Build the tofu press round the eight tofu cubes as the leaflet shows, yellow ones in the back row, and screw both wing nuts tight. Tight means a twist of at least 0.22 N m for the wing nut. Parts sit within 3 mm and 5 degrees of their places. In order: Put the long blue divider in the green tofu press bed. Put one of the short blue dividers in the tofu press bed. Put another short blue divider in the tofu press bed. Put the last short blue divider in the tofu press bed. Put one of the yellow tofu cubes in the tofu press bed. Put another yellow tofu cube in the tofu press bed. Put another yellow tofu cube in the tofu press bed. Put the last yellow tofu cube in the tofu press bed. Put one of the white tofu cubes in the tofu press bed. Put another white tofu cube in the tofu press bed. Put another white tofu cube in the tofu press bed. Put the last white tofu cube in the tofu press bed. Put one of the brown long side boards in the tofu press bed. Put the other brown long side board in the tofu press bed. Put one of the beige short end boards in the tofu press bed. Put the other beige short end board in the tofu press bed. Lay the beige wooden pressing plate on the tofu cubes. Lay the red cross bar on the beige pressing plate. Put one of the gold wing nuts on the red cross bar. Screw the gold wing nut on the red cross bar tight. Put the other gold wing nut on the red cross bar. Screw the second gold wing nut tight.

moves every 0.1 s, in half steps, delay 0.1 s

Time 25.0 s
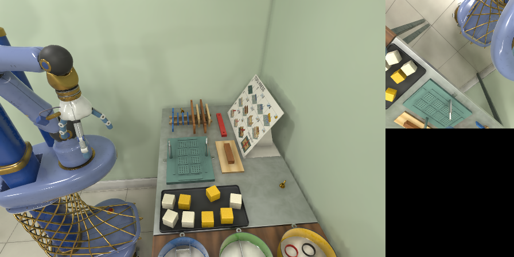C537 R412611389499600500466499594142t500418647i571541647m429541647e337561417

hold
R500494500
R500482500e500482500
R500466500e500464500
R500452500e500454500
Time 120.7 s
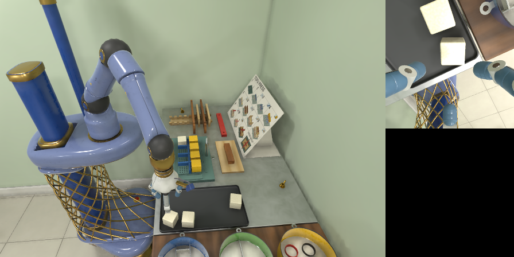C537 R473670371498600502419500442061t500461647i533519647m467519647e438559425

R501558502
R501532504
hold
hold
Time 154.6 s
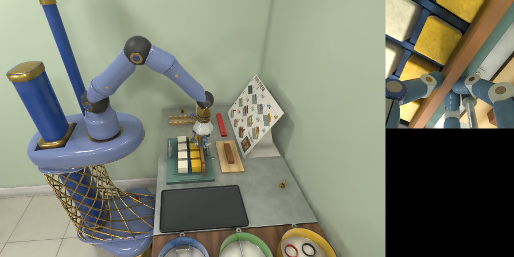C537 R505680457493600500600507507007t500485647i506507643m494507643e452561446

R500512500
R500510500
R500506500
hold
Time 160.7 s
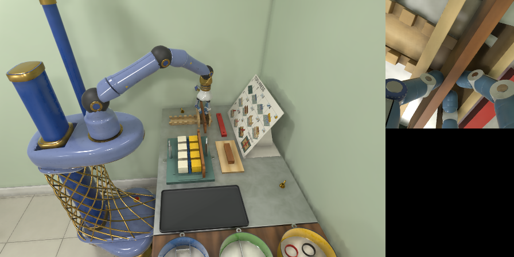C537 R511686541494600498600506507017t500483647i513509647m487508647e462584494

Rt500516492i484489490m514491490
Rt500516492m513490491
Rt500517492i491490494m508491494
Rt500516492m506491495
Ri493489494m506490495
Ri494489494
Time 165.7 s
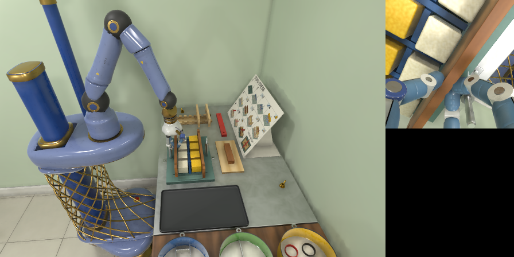C537 R472678455503600501400503491007t500484647i506507644m493507643e432544465

hold
hold
R500506500501500496500
R500514500
R500518500501500496500
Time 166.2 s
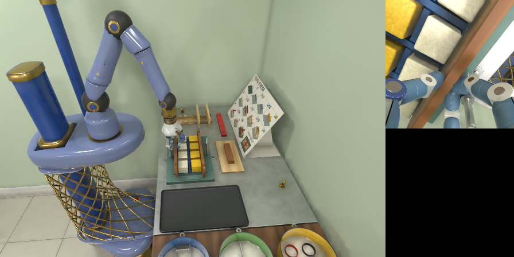C537 R472679455505600501400505491007t500484647i506507644m493507643e433544465

R500516500
R500512500501500498500
R500510500
R500506500
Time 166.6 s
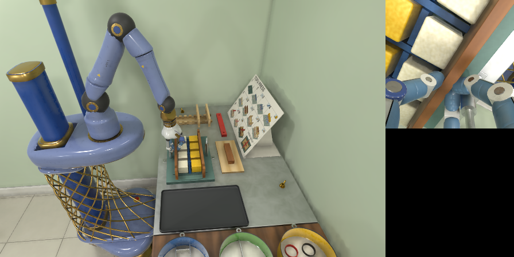C537 R472683455507600501401507492007t500484647i506507644m493507643e435546463

hold
hold
Rt500508497i495495497m505495497
Rt500500501i499500500m501500500
Rt500499500i501500500m499500500
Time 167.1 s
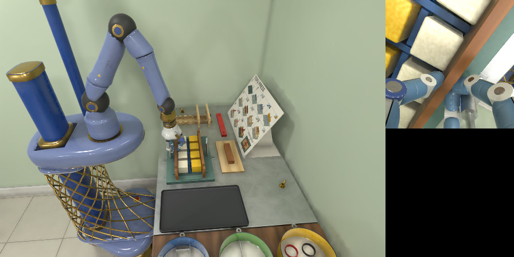C537 R472683455507600502401507492007t500484647i506507644m493507643e436546462

Rt500499499i501501500m498501500
Rt500498499i502501500
Rt500498499i503501500m498501500
Rt500497500i504502500m497501500
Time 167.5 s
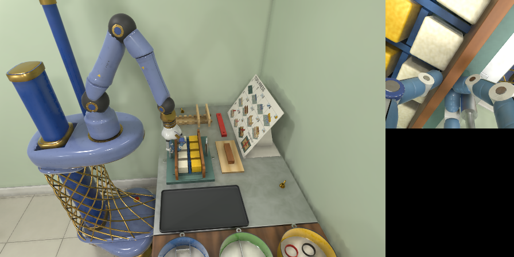C537 R472683455507600502401507492012t500482647i507509644m492508644e436546462

R500500500t500499500i502501500
Ri503501500
Ri505501501m496501501
Ri506500502m495501502
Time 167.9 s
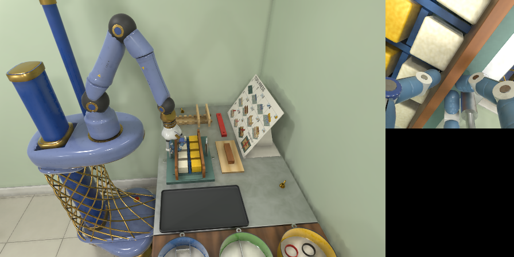C537 R472683455507600502401507492017t500480647i510510644m489509644e436546462

Ri506500502m495501502
Rm496500502
hold
Rm498500501
R500488500
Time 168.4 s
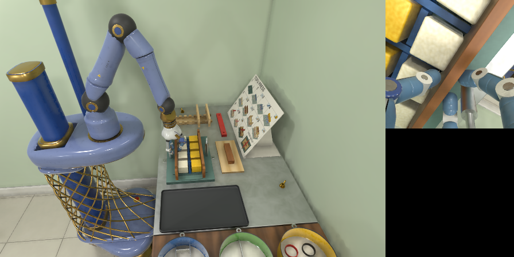C537 R472683455507600502401507492023t500480647i517510646m483510646e436546462

R500466500
R503456512498490501500t500499500i502501501m499501500
R510462530496470501500
R519476549496450501500
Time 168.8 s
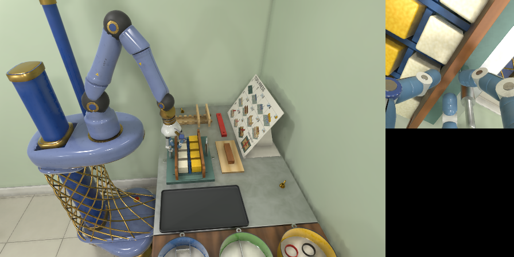C537 R472678455507600502401507489024t500480647i517510646m482510647e431544464

R522488560496438501500
R523496564494434502500
R524500566495432503500
R524500566497432503500
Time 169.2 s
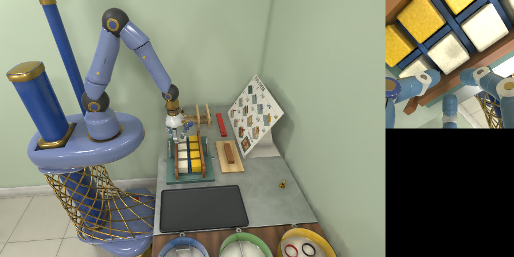C537 R477675467506600500413505450027t500479647i519511647m482511647e430543469

R523498564498432501500
R523498564498432501500
R523498564498434501500
R523498564497434503500
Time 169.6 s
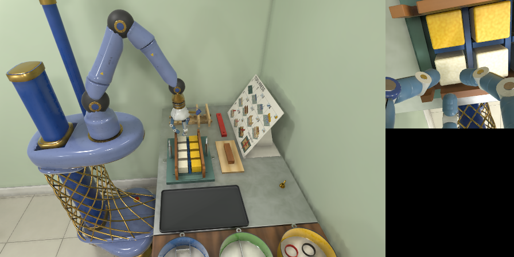C537 R482674480504600500448502415027t500479647i519511647m482511647e433545473

R523498564499434502500e523514508
R524498566499434502500e524516506
R525498564500434500500
R523498564500432500500
